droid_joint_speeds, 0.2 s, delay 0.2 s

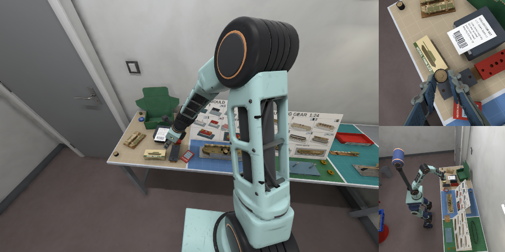R joints -17 30 14 120 38 18 -83, 423 311 146, 10 40 -91, 97 -25 0, 27. Torso joints 409. Base. Head 6 46. Camera 1 143 747, 69 7 -72, 10 -100 0

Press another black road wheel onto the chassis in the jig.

[0.59, -0.08, -0.05, 0.11, 0.20, 0.15, -0.41, 1.00, -0.005, 0.000, 0.000, 0.00, 0.00, 0.00]
